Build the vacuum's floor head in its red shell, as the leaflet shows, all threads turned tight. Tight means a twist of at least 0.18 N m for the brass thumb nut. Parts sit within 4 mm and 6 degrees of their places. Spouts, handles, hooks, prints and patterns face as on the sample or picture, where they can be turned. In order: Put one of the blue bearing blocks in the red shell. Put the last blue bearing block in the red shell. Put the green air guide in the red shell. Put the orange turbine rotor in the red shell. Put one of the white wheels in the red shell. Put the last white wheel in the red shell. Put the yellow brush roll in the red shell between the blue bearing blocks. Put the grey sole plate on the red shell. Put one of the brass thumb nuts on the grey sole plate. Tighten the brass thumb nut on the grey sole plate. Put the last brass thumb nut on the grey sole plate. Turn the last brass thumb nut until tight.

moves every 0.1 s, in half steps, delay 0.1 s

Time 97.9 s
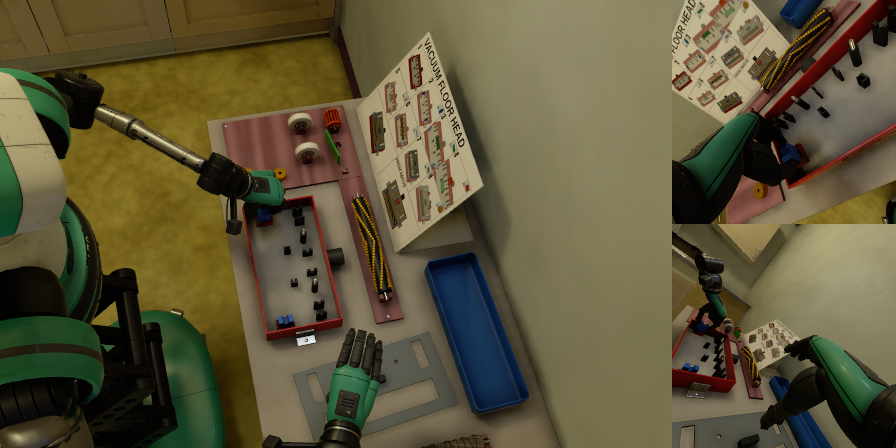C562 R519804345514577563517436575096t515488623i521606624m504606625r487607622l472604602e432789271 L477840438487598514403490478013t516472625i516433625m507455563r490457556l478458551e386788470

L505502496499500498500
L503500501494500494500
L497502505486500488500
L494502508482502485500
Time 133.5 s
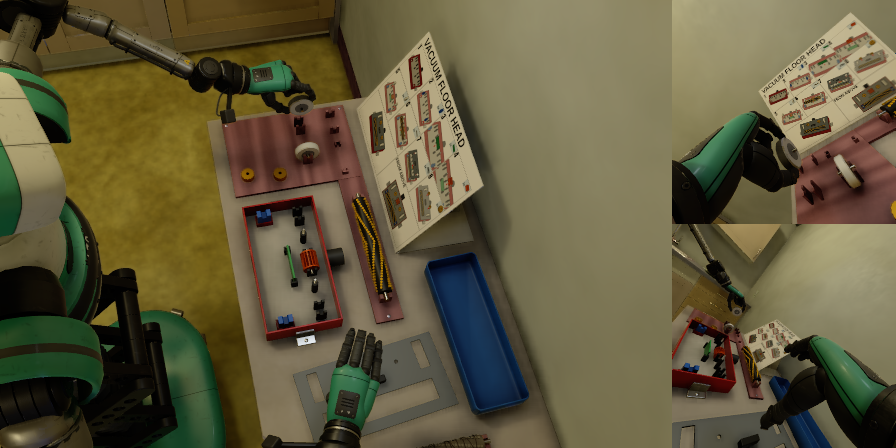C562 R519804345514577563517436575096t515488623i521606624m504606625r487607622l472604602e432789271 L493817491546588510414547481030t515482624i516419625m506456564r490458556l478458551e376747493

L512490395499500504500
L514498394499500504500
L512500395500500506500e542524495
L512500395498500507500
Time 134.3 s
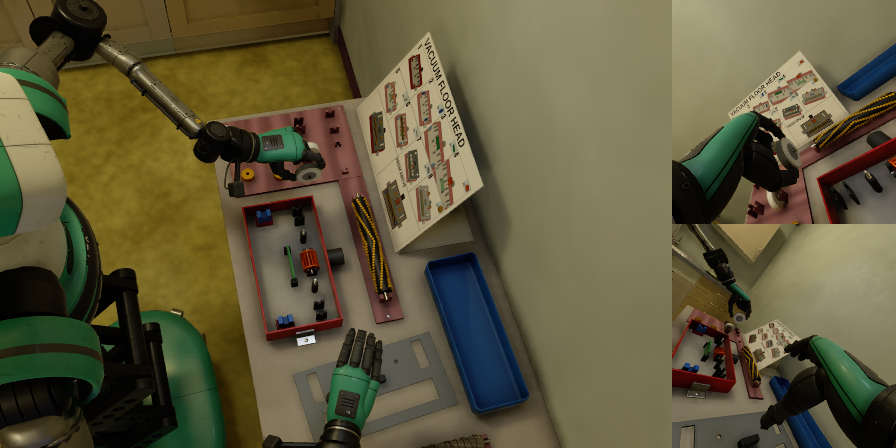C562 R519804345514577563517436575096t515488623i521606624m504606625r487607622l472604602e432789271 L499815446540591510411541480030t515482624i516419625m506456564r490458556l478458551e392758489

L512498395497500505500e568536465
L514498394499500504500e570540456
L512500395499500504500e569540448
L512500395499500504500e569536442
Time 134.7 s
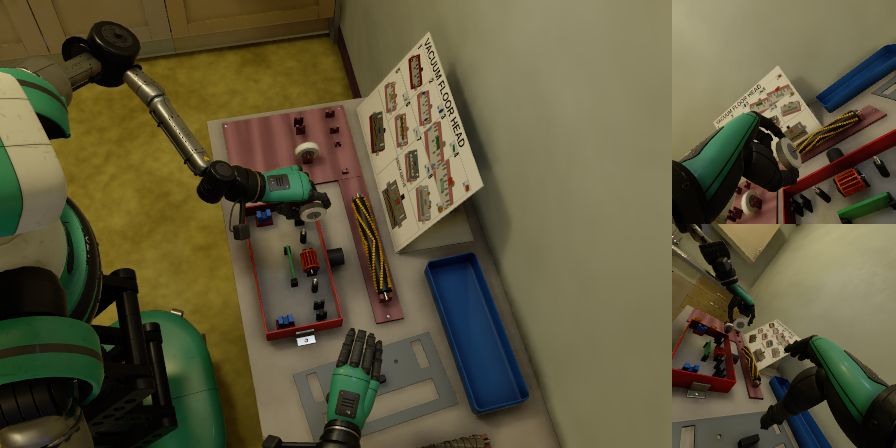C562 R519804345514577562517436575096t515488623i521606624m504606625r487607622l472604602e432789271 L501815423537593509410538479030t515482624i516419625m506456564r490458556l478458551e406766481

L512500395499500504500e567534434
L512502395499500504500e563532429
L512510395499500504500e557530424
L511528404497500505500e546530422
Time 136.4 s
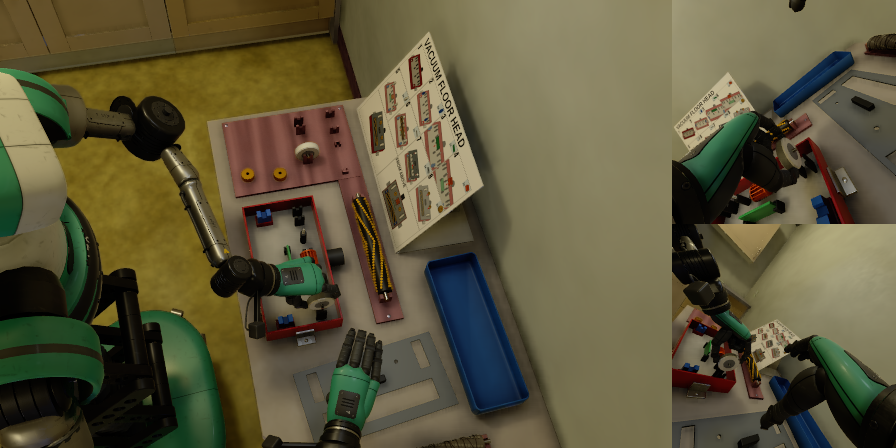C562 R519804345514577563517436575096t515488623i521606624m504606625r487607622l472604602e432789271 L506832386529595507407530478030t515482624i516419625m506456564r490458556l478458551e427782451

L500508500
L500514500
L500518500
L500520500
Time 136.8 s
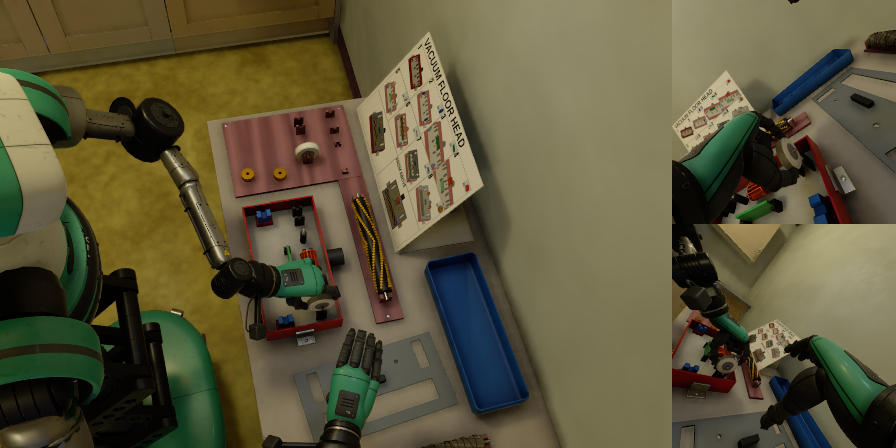C562 R519804345514577563517436575096t515488623i521606624m504606625r487607622l472604602e432789271 L506835386529595507407530479030t515482624i516419625m506456564r490458556l478458551e427783450

L500518500
L500518500
L499516498
L500514500
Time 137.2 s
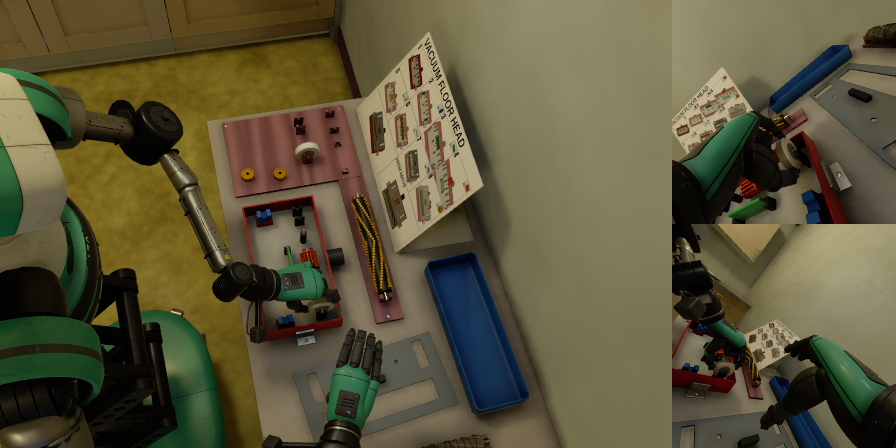C562 R519804345514577563517436575096t515488623i521606624m504606625r487607622l472604602e432789271 L506839386529595507407530479030t515482624i516419625m506456564r490458556l478458551e426784449

L500512500
L498510501
hold
hold
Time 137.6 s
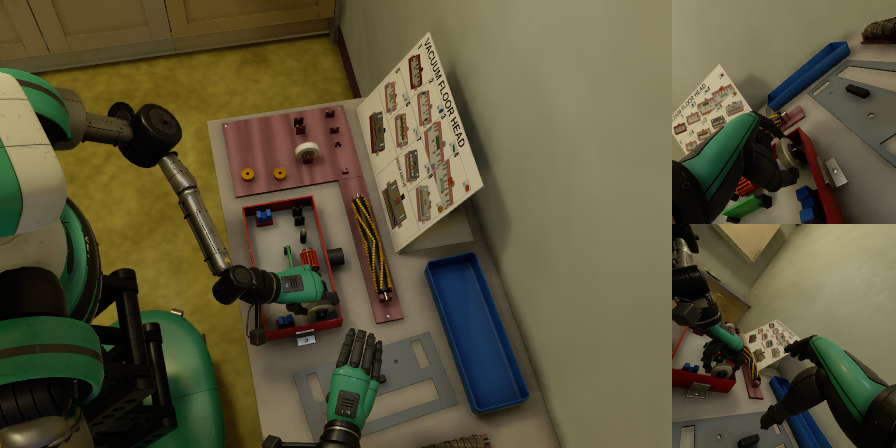C562 R519804345514577563517436575096t515488623i521606624m504606625r487607622l472604602e432789271 L506842386529595507407530479030t515482624i516419625m506456564r490458556l478458551e425785449

hold
Lt501494500i500506500
Lt499500500i500501500
Lt500501500i500499500
Lt500502500i500498500
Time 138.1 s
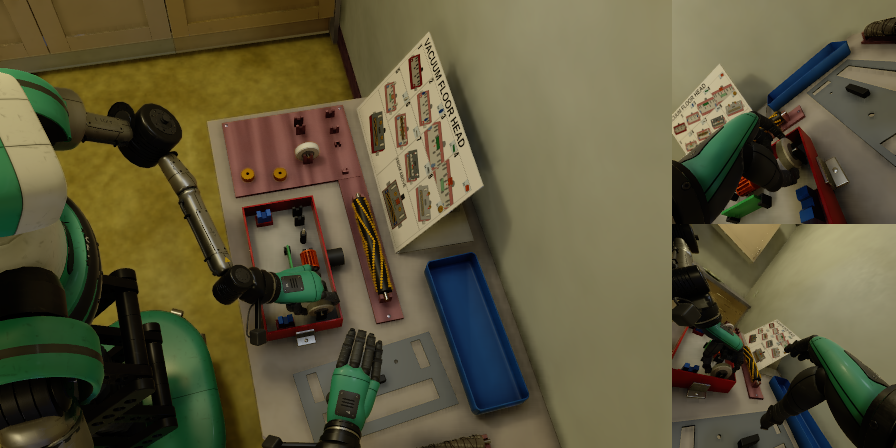C562 R519804345514577563517436575096t515488623i521606624m504606625r487607622l472604602e432789271 L506841386529595507407530479031t515483625i515418626m506456564r490458556l478458551e425785449

Lt500502500i500498500
Lt500503500i500497500
Lt500504500i500498500m500500502r500501502l500501501
Lt500504500i500500499m500501506r500503503
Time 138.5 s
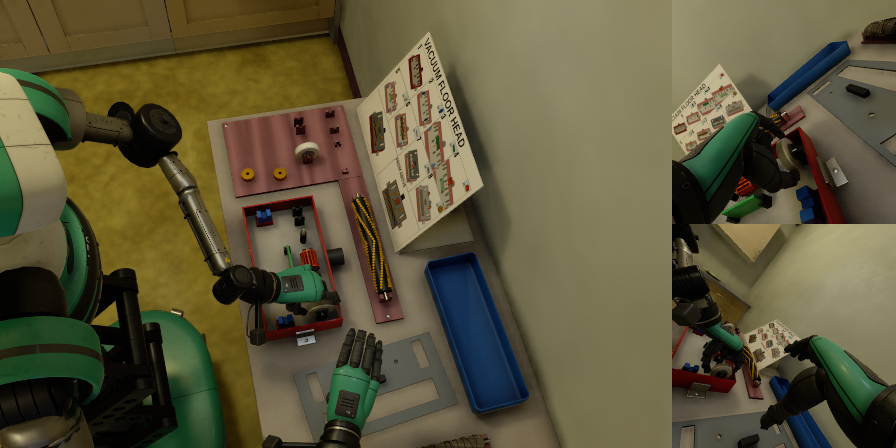C562 R519804345514577563517436575096t515488623i521606624m504606625r487607622l472604602e432789271 L506841386529595507407530479035t515486624i515415626m506456564r490458556l478458551e425785449

Lt500503500i500501500m500501507r500501506l501502505
Lt500502500m500501507r500501504l500501503
Lm500500505r500500503l501501506
Lr499499504
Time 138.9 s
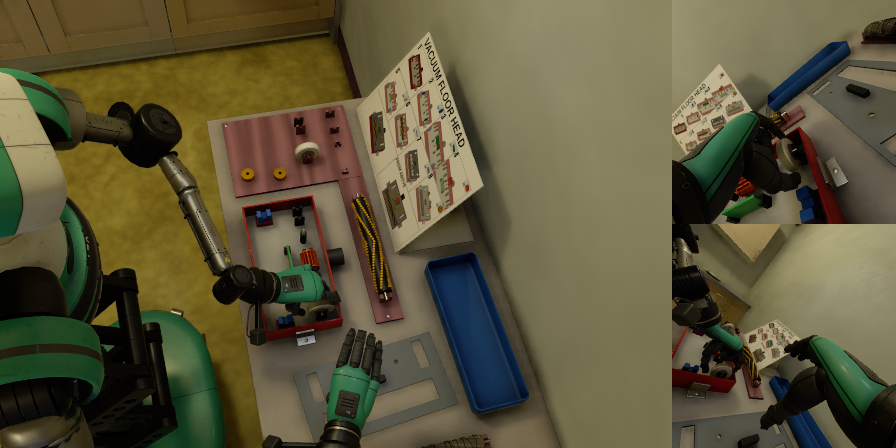C562 R519804345514577563517436575096t515488623i521606624m504606625r487607622l472604602e432789271 L506841386529595507407530479038t515489625i515416625m506457572r491460561l478460555e425785449

Ll501501504
Lr500499503l500500502
L500492500t500503500i500497500m500500501r500500502e507492502
L500470500
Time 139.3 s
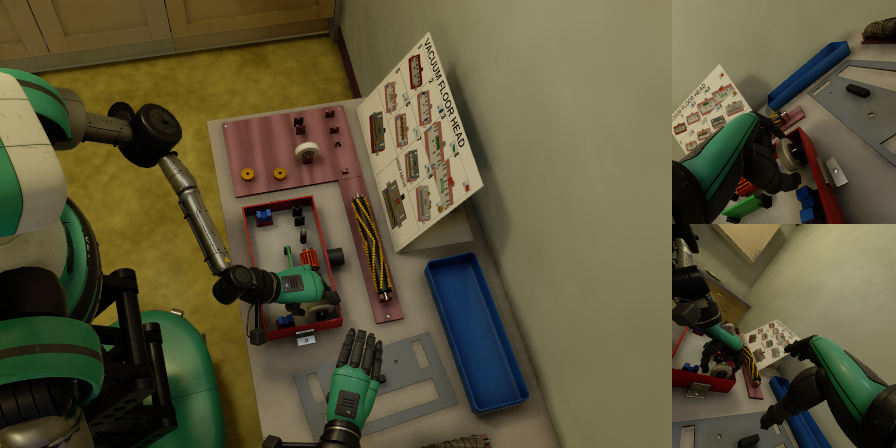C562 R519804345514577563517436575096t515488623i521606624m504606625r487607622l472604602e432789271 L506841386529595507407530479038t515490625i515416626m506457574r490459565l479461559e425785449

L499444503499500498500t500503500
L496422508499500492500
L493412523499500485500e495478542
L488428554497500478500e477474564
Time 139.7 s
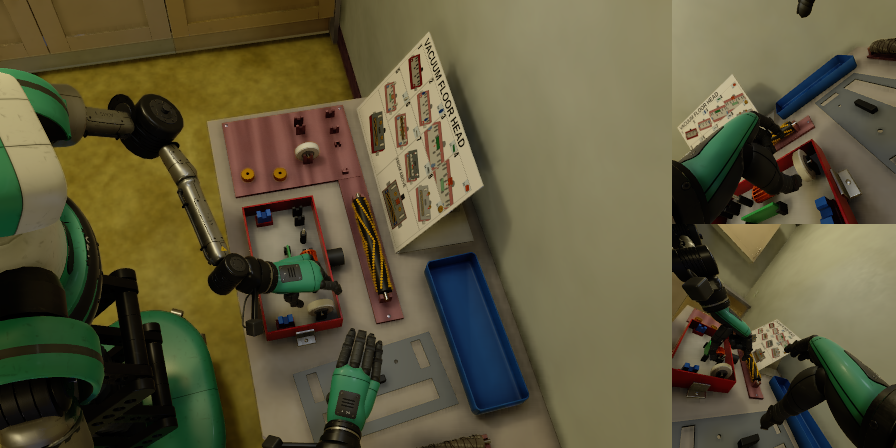C562 R519804345514577563517436575096t515488623i521606624m504606625r487607622l472604602e432789271 L506828387533594507408534479043t515493625i515413626m506457574r490459566l479461559e426782452

L484452581498500475500
L482476599500500475500
L481492603502498474500e431476573
L481500603505498477500e433472566
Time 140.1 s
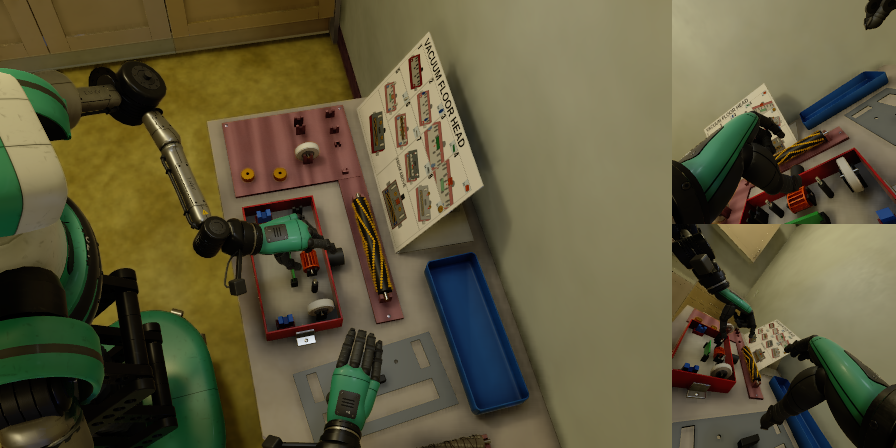C562 R519804345514577563517436575096t515488623i521606624m504606625r487607622l472604602e432789271 L503819405550587506416550478043t515493625i515413626m506457574r490459566l479461559e417777467

L481502603506500481500e433470558
L482504605508500485500e435468551
L484500604508498487500e439464545
L483502602508498491500e445462537
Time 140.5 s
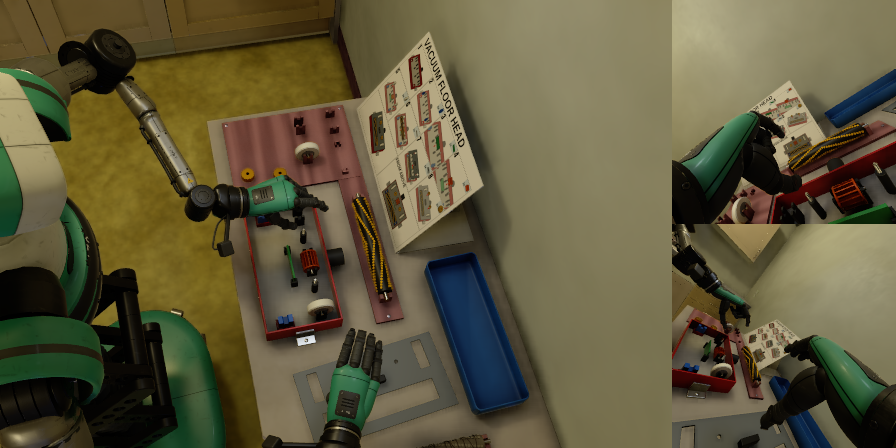C562 R519804345514577563517436575096t515488623i521606624m504606625r487607622l472604602e432789271 L499819427561579510423561481043t515493625i515413626m506457574r490459566l479461559e403770480

L483502602508498493500e446458535
L485500602508498498500
L485498602505500503500
L486498604504500505500
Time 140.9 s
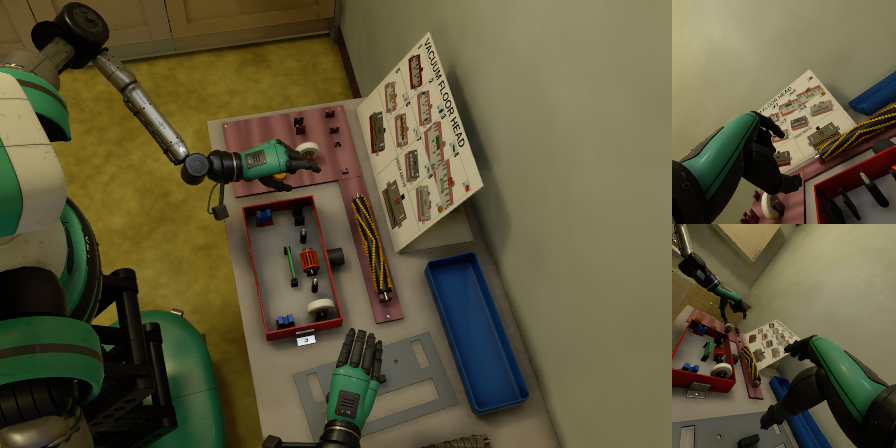C562 R519804345514577563517436575096t515488623i521606624m504606625r487607622l472604602e432789271 L496819449563576515426565483043t515493625i515413626m506457574r490459566l479461559e391762488

L486502604502500508500
L487510601501500510500
L488518592498500513500
L492534566494500515500
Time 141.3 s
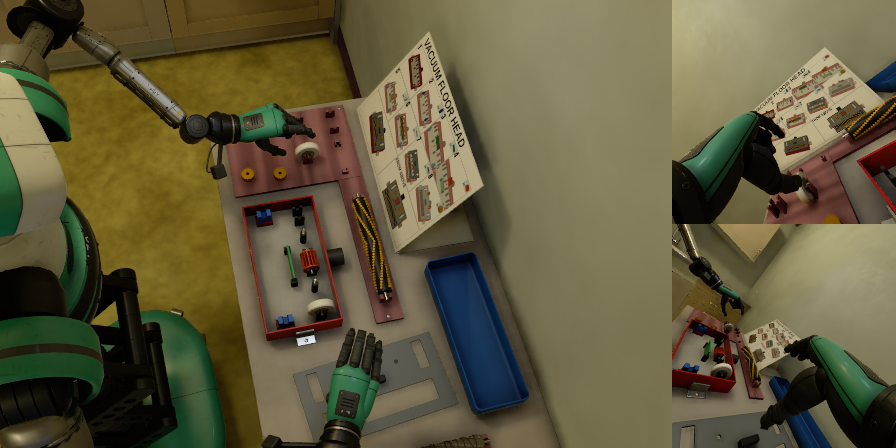C562 R519804345514577563517436575096t515488623i521606624m504606625r487607622l472604602e432789271 L492820472558580516421560484043t515493625i515413626m506457574r490459566l479461559e381753492

L497542537494500513500
L501538515493500511500
L501526504494500508500
L500512500
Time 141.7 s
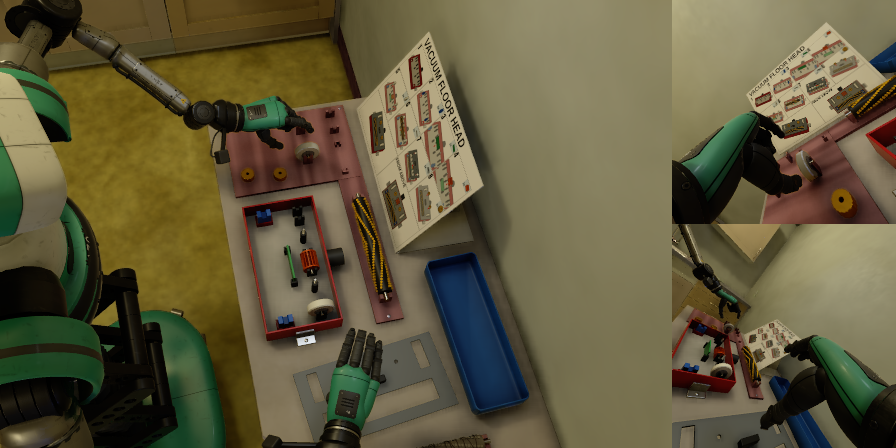C562 R519804345514577563517436575096t515488623i521606624m504606625r487607622l472604602e432789271 L491829479550586512416551482043t515493625i515413626m506457574r490459566l479461559e380752492

hold
L499500498
hold
hold
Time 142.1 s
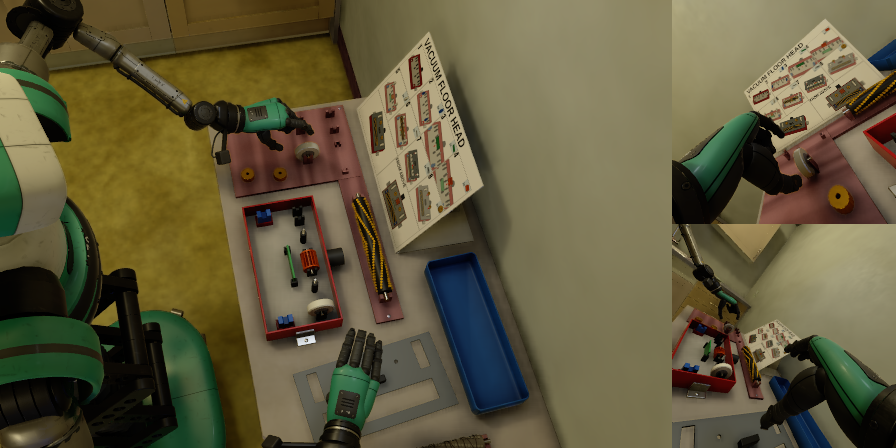C562 R519804345514577563517436575096t515488623i521606624m504606625r487607622l472604602e432789271 L491830479549586511416550481043t515493625i515413626m506457574r490459566l479461559e381753492

L509520501e516508497
L516540503e527520493
L520544504
L518540503
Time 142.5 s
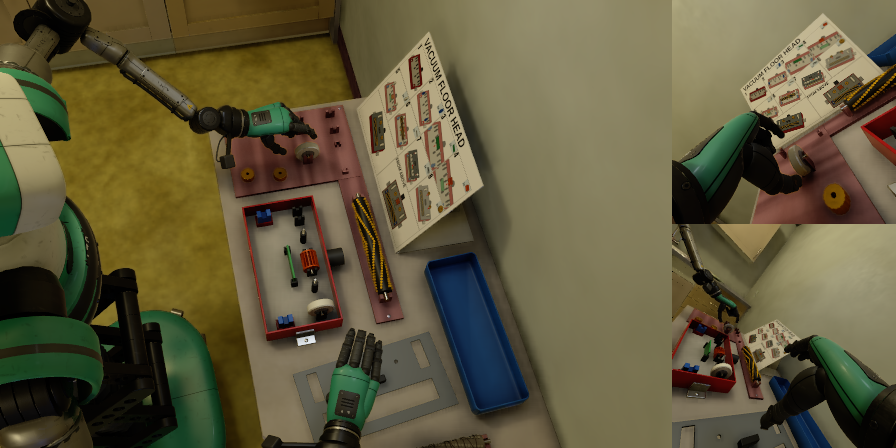C562 R519804345514577563517436575096t515488623i521606624m504606625r487607622l472604602e432789271 L493835479549586511416550481043t515493625i515413626m506457574r490459566l479461559e384755491

L516528503
L513520502
L509514501
L504510501
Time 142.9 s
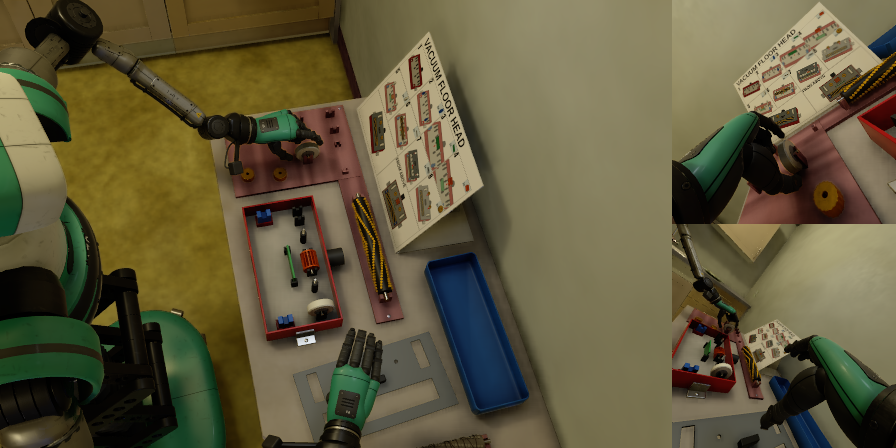C562 R519804345514577563517436575096t515488623i521606624m504606625r487607622l472604602e432789271 L496841480549586511416550481043t515493625i515413626m506457574r490459566l479461559e388760489

hold
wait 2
Lt500496500i500505500
hold
Lt500496500
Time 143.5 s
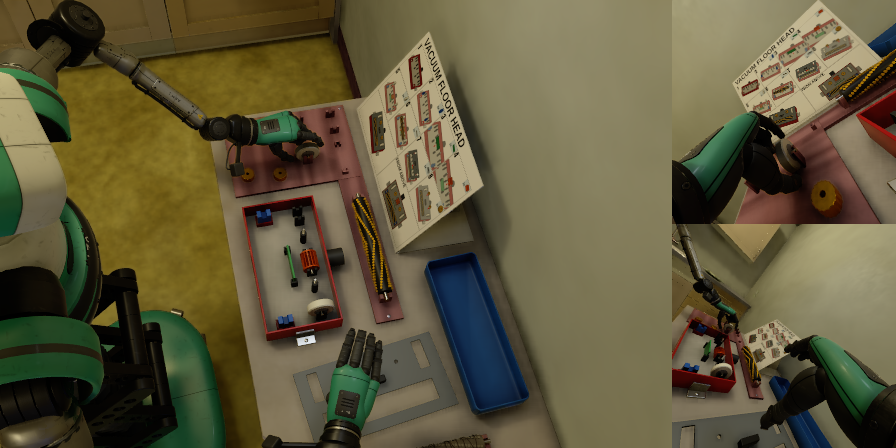C562 R519804345514577563517436575096t515488623i521606624m504606625r487607622l472604602e432789271 L497842480549586511416550481040t515491625i515415626m506457574r490459566l479461559e389761488

Lt500496500i500505500
Li500505500
Lt500497500i500505500
Lt500497500i500499500
Lt500496500
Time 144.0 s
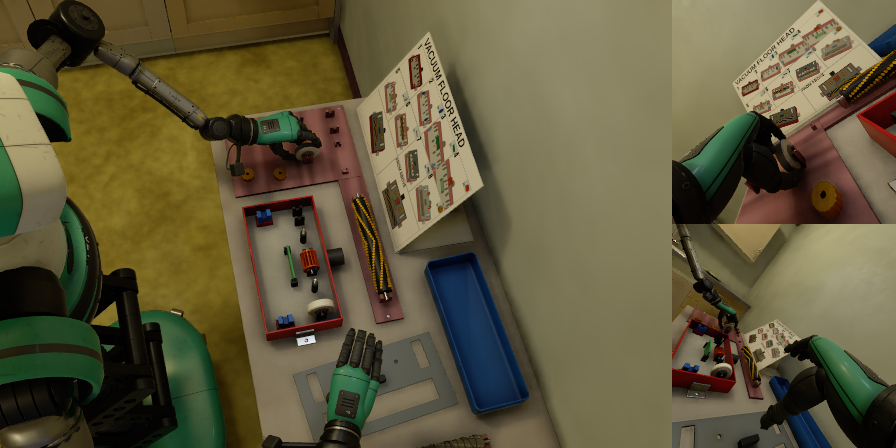C562 R519804345514577563517436575096t515488623i521606624m504606625r487607622l472604602e432789271 L497842480549586511416550481033t515486625i515419626m506457574r490459566l479461559e389761488

Lt500499500i500503500
Lt501496499i501509499m500500498r500500499l500500499
Lt501492499i501514498m500500497r500500497l501500497
Lt501490499i501513498m500500497
Lt501489499i501513499m500500497r500500497
Lm500500497r500500497l501500498
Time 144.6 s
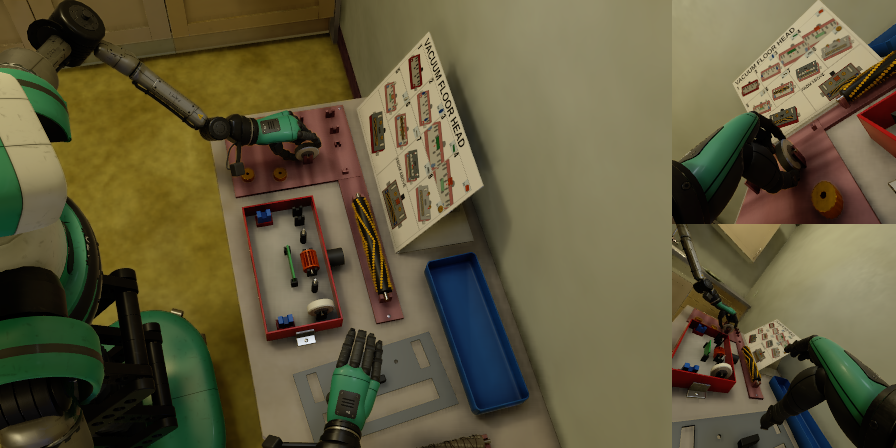C562 R519804345514577563517436575096t515488623i521606624m504606625r487607622l472604602e432789271 L497842480549586511416550481031t515485624i515422625m506457571r490460563l479461557e389761488

Lm500500497l500500498
Li501513498m500500497r500500497l500500498
Lm500500497r500500497l500500498
hold
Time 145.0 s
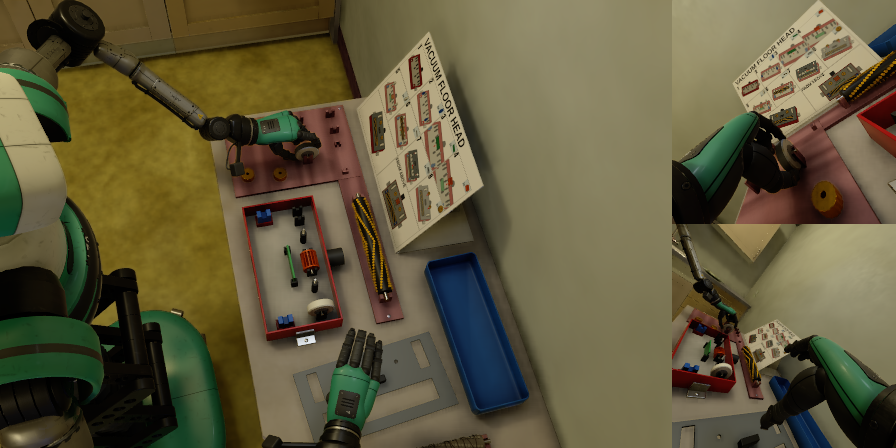C562 R519804345514577563517436575096t515488623i521606624m504606625r487607622l472604602e432789271 L497842480549586511416550481031t515485624i515421626m506457568r490460560l479460555e389761488

Lm500500497r500499497l500499498
L500498500
L500492500
L500484500m500499498r500499499l500499499
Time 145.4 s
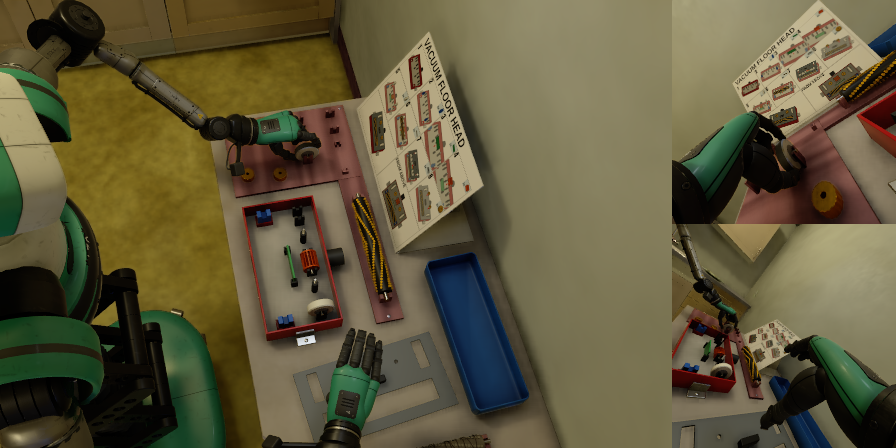C562 R519804345514577563517436575096t515488623i521606624m504606625r487607622l472604602e432789271 L497842480549586511416550481031t515485624i515422625m506457565r490459557l478460552e389761488

L498474501
L498460501499500503500
L500444500t500488499m500499499r499499499l500499499
L501428496499500504500
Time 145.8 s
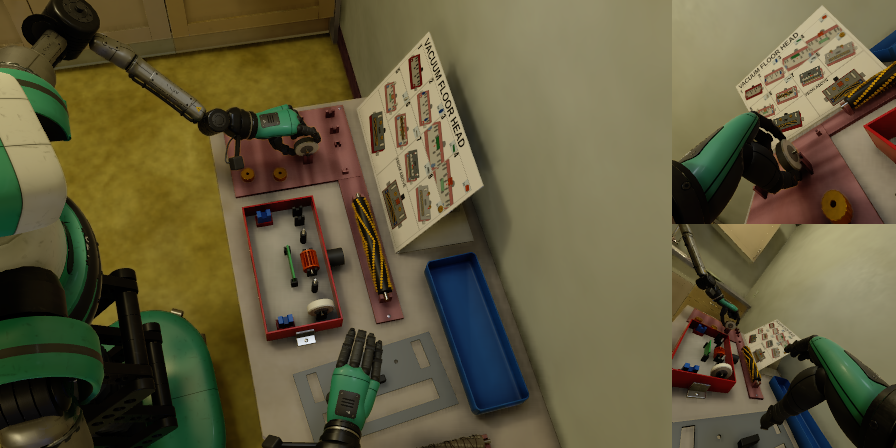C562 R519804345514577563517436575096t515488623i521606624m504606625r487607622l472604602e432789271 L497835480548587511415549481032t515485624i515422625m506456563r490458557l478459552e387758490

L499416490500502506500
L496420470499502509500
L495438441499500509500
L495462420499500509500e515488501
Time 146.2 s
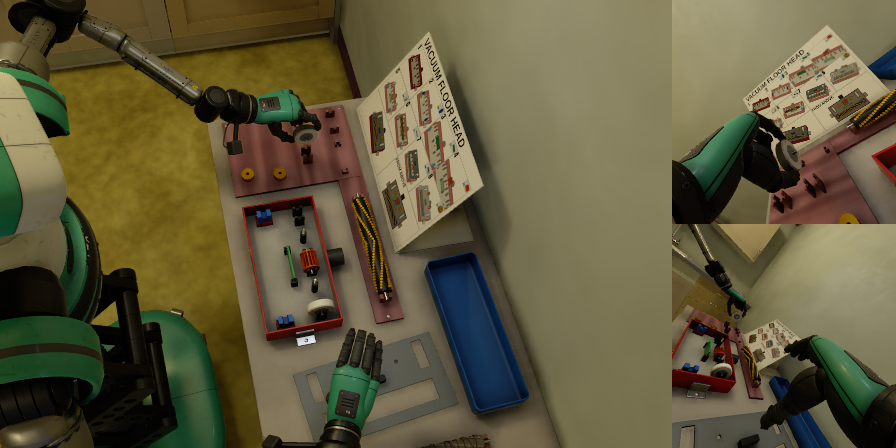C562 R519804345514577563517436575096t515488623i521606624m504606625r487607622l472604602e432789271 L496819475544589510413545481032t515486625i515422625m506455562r489458556l478458551e383749492

L494480411499500509500
L495494407499500509500
L493506408497500509500
L494518411496500508500
